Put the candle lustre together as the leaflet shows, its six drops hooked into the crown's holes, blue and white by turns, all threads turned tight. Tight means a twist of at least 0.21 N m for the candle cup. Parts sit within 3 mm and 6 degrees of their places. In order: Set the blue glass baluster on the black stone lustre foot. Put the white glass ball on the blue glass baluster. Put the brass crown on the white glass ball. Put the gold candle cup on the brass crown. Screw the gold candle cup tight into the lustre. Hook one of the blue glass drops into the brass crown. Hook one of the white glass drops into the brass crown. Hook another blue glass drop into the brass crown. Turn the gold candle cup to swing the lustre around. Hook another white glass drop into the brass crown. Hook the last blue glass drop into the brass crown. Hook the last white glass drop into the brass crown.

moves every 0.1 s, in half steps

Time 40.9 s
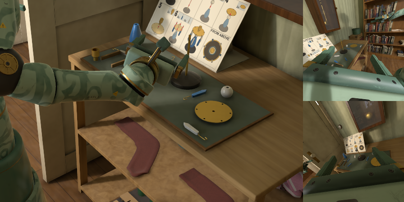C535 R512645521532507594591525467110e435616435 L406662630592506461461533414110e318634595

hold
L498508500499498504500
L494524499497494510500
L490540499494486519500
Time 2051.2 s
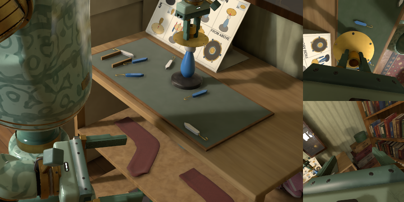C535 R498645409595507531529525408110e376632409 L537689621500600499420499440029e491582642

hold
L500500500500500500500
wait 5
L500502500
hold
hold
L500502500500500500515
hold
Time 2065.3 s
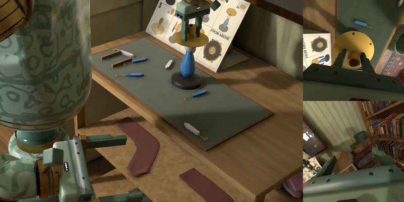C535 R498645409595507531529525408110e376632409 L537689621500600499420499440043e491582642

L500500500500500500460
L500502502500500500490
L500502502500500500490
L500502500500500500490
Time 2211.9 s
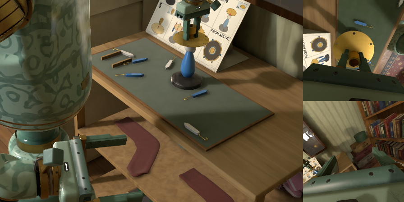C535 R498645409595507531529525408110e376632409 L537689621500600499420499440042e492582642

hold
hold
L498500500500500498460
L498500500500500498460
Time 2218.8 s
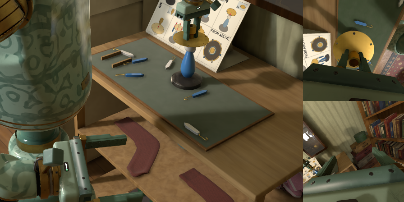C535 R498645409595507531529525408110e376632409 L537689621500600499420500440040e492581642

hold
L500500502
L500500502500500500460
L500500500500500498460
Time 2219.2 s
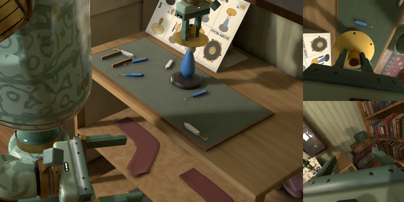C535 R498645409595507531529525408110e376632409 L537689622500600499420500440029e492581642

L500500500500500498471
hold
L500500500500500500500
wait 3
L500502500
hold
hold
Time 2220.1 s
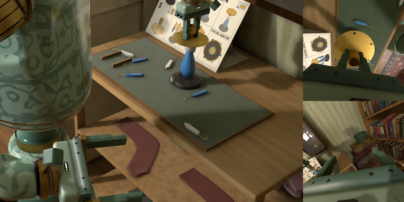C535 R498645409595507531529525408110e376632409 L537689622500600499420500440029e491581642

L500502500500500500515
hold
L500500500
hold
hold
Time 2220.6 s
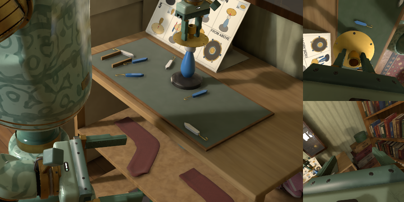C535 R498645409595507531529525408110e376632409 L537689621500600499420500440044e491581642

L500500500500500500460
L500500500500500500460
L500500500500500500460
L500500500500500500490
L500500500500500500490
L500500500500500500490
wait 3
L500502500
hold
hold
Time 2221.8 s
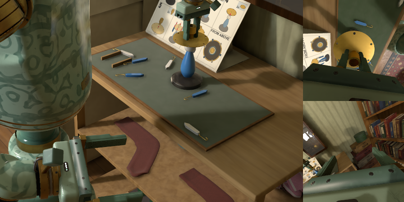C535 R498645409595507531529525408110e376632409 L537689621500600499420500440029e492581642

L500502500500500500515
hold
hold
hold
L500500500500500500460
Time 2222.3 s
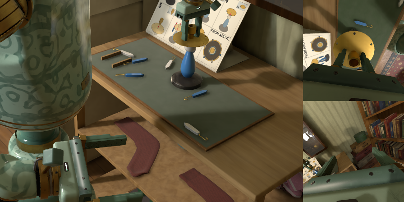C535 R498645409595507531529525408110e376632409 L537689621500600499420500440044e492581642

L500500500500500500460
L500500500500500498465
hold
hold
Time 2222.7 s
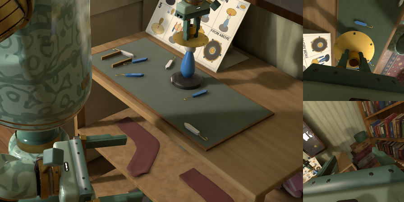C535 R498645409595507531529525408110e376632409 L537689621500600499420500440029e492581642

L498500500500500500500
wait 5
L500502500
hold
hold
hold
L498502500500500500515
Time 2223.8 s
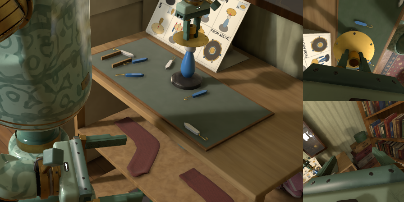C535 R498645409595507531529525408110e376632409 L537689621500600499420500440029e492581642

hold
L498500500
L500500502
L500500502500500500460
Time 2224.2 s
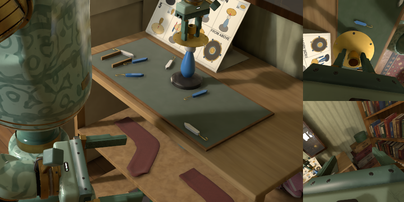C535 R498645409595507531529525408110e376632409 L537689621500600499420500440044e491581642

L500500500500500500460
L500500500500500500460
L500500500500500500490
L500500500500500500490
L500500500500500500490
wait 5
L500502500
hold
hold
L500502500500500500515
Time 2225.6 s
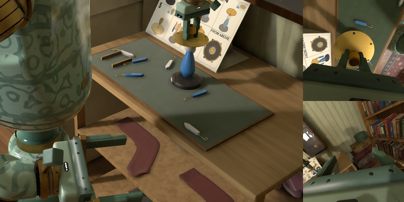C535 R498645409595507531529525408110e376632409 L537689622500600499420500440029e492581642

hold
L500500500
hold
hold
L500500500500500500460
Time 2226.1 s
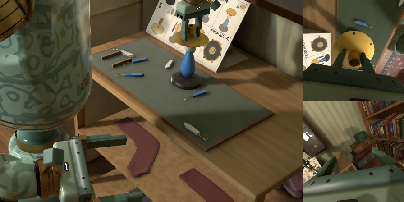C535 R498645409595507531529525408110e376632409 L537689621500600499420500440044e492581642

L500500500500500500460
L500500500500500500471
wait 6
L500502500
hold
hold
L500502500500500500515
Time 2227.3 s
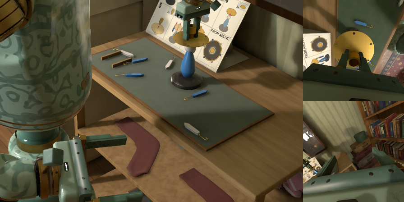C535 R498645409595507531529525408110e376632409 L537689621500600499420500440029e492581642

hold
L500500500
hold
hold
L498500500498500498460
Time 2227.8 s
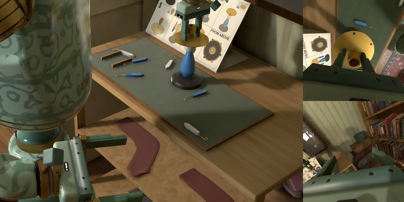C535 R498645409595507531529525408110e376632409 L537689621500600499420500440043e492581642

L498500500498500500460
L500500500500500500470
Le498504502
hold
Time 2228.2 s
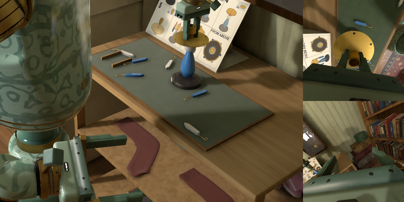C535 R498645409595507531529525408110e376632409 L537689621500600499420500440029e491582642

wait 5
L500502500
hold
hold
L498502500500500500515
hold
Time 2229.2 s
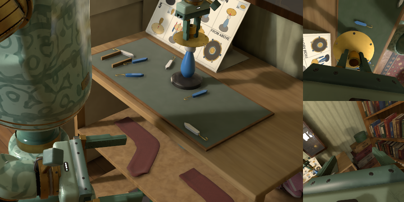C535 R498645409595507531529525408110e376632409 L537689621500600499420500440043e491582643

L500500500
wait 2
L500500500500500500460
L500500500500500500460
L500500500500500500460
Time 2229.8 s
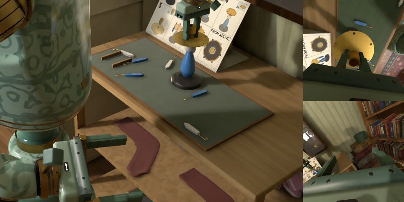C535 R498645409595507531529525408110e376632409 L537689621500600499420500440029e491582642

L500500500500500500490
L500500500500500500490
L500500500500500500490
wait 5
L500502500
hold
hold
L500502500500500500515
hold
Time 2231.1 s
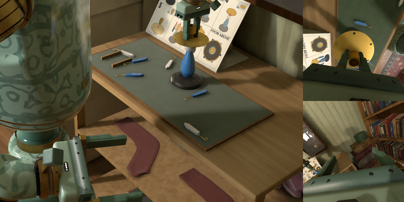C535 R498645409595507531529525408110e376632409 L537689621500600499420500440042e491582642

L498500500
hold
hold
L500500500
L500500500500500500460
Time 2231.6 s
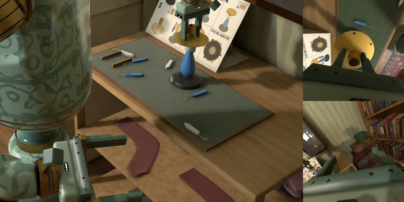C535 R498645409595507531529525408110e376632409 L537689621500600499420500440044e491582642

L500500500500500500460
L500500500500500500468
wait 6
L500502500
hold
hold
hold
L500502500500500500515
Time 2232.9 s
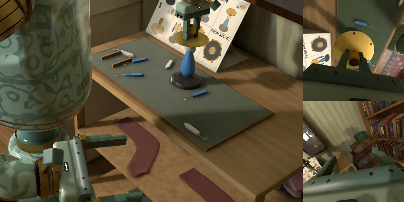C535 R498645409595507531529525408110e376632409 L537689621500600499420500440029e491582642

hold
L500500500
hold
L500500500500500500460
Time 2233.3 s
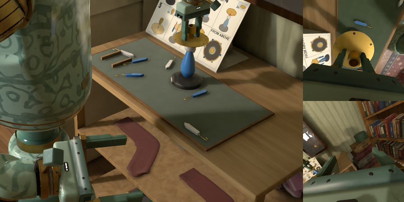C535 R498645409595507531529525408110e376632409 L537689621500600499420500440042e491582642

L500500500500500500460
L498500500500500500471
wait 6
L500502500
hold
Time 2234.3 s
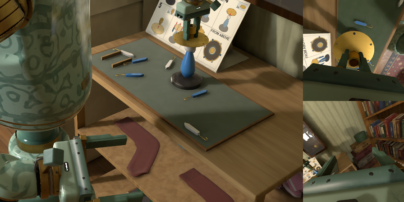C535 R498645409595507531529525408110e376632409 L537689621500600499420500440029e491582642

hold
hold
L498502502500500500515
hold
L498500500
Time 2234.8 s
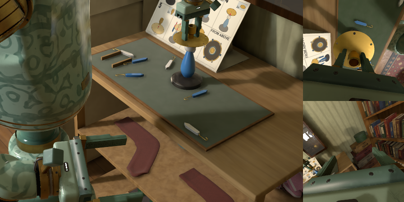C535 R498645409595507531529525408110e376632409 L537689621500600499420500440044e491582642

L500500500
L500500500500500500460
L500500500500500500460
L500500500500500500460
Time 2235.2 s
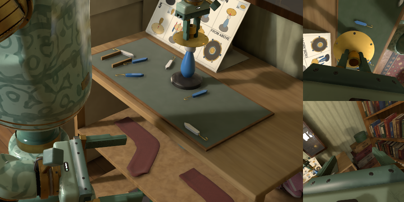C535 R498645409595507531529525408110e376632409 L537689621500600499420500440029e491582642

L500500500498500500490
L500500500500500500490
L500500500500500500490
hold
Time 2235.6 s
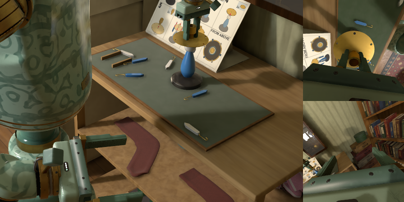C535 R498645409595507531529525408110e376632409 L537689621500600499420500440029e491582642

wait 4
L500502500
hold
hold
L500502500500500500515
hold
L500500500
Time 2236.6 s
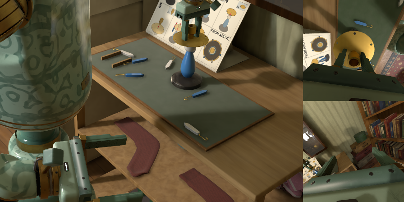C535 R498645409595507531529525408110e376632409 L537689621500600499420500440044e491582642

hold
hold
L500500500500500500460
L500500500500500500460
L500500500500500500460
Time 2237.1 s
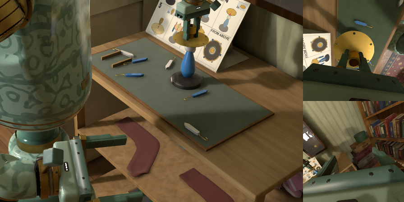C535 R498645409595507531529525408110e376632409 L537689621500600499420500440029e491582642

L500500500500500500490
L500500500500500500490
L500500500500500500490
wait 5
L500502500
hold
hold
L500502500500500500515
hold
L498500500
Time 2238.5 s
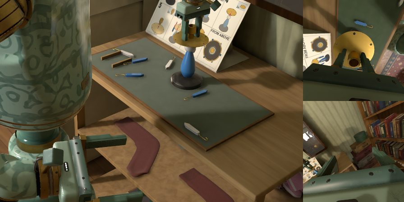C535 R498645409595507531529525408110e376632409 L537689621500600499420500440044e491582642

hold
hold
hold
L500500500498500500460
L500500500498500500460
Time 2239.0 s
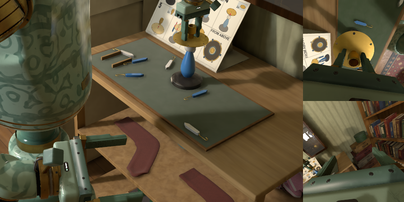C535 R498645409595507531529525408110e376632409 L537689621500600499420499440036e491582642

L500500500500500500464
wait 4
L500502500
hold
hold
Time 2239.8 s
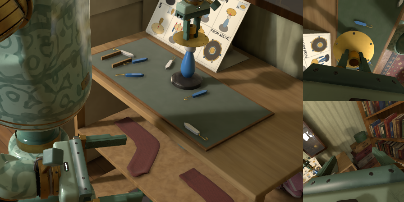C535 R498645409595507531529525408110e376632409 L537689621500600499420499440029e491582642

L500502500500500500515
hold
L500500502
hold
hold
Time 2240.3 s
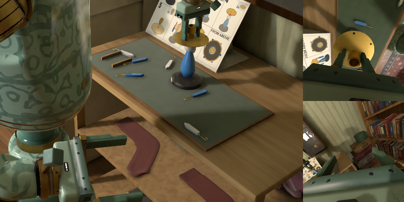C535 R498645409595507531529525408110e376632409 L537689621500600499420499440044e491582642

L500500500500500498460
L500500500500500500460
L498500500500500500471
hold
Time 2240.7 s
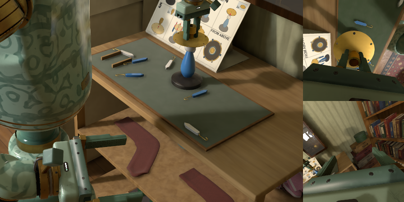C535 R498645409595507531529525408110e376632409 L537689621500600499420500440029e491582643

L500500500
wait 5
L500502500
hold
hold
L500502500500500500515
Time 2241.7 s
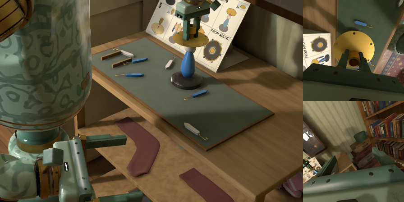C535 R498645409595507531529525408110e376632409 L537689621500600499420500440029e491582642

hold
L500500500
hold
hold
L498500500500500500460
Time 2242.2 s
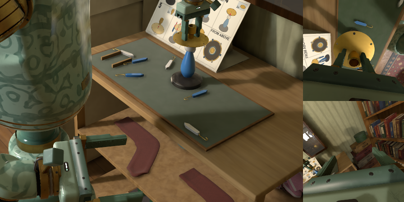C535 R498645409595507531529525408110e376632409 L537689621500600499420500440043e491582642

L498500500500500500460
L500500500500500500471
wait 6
L500502500
hold
hold
L500502500500500500515
hold
L500500500
hold
